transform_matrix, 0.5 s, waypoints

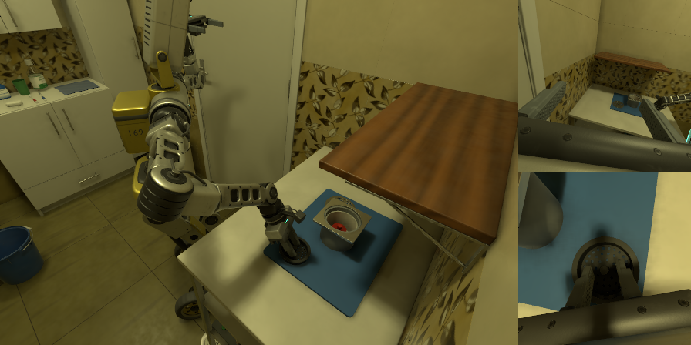R 356 -472 856, 39 -29 -87, -59 -81 0, 34. L 250 309 1346, 71 -70 -7, -71 -70 -7, 110. Base. Camera 123 -913 1510, 21 77 -60, 97 -26 1
right matrix: 0.704 -0.593 0.391 0.356 -0.518 -0.805 -0.289 -0.472 0.486 0.000 -0.874 0.856; gripper: 0.034
left matrix: -0.004 -0.707 0.707 0.250 -0.102 -0.703 -0.704 0.309 0.995 -0.075 -0.070 1.346; gripper: 0.110
base: 0.000 0.000 0.000

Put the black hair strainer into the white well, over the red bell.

right matrix: 0.699 -0.599 0.389 0.357 -0.524 -0.800 -0.292 -0.472 0.486 0.000 -0.874 0.852; gripper: 0.000
